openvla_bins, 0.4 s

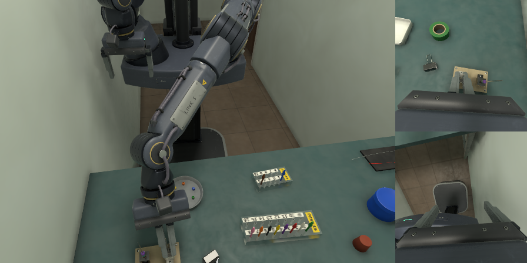R -206 -181 760, 0 70 71, -100 5 -5, 110. L -63 255 529, 13 97 19, -97 16 -17, 7. Camera 599, 0 -70 -71

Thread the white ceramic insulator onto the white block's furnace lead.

128 128 128 128 128 128 255 128 128 128 128 128 128 51
